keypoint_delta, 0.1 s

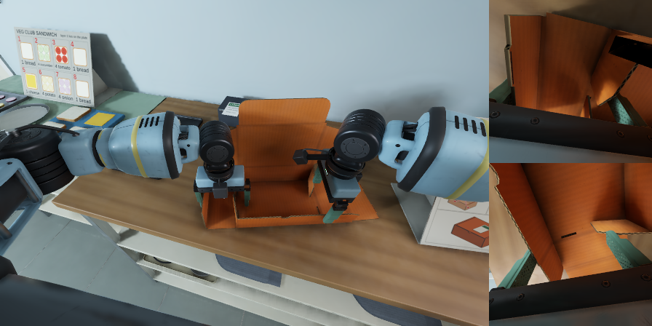R 196 425 299, -1 100 8, 0 -8 100, 102. L -55 478 322, 2 100 -1, 100 -2 3, 110. Base. Camera 492, 0 71 70, 100 0 0

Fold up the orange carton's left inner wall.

R500512504503494493502507485 L504502504503501503494499496 B500500500
